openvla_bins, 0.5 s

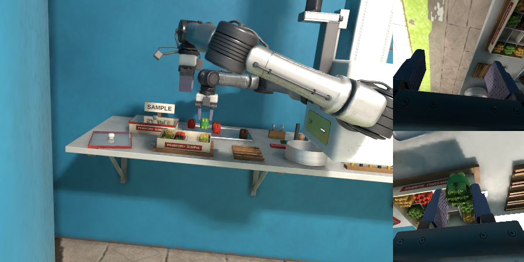R 39 -63 1435, -8 97 25, 100 9 -4, 39. L -33 -148 1067, -8 97 24, 4 -24 97, 94. Base. Camera 407, 8 -97 -24

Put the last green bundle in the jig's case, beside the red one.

93 139 98 128 127 127 99 128 128 128 128 128 128 255 128 128 128
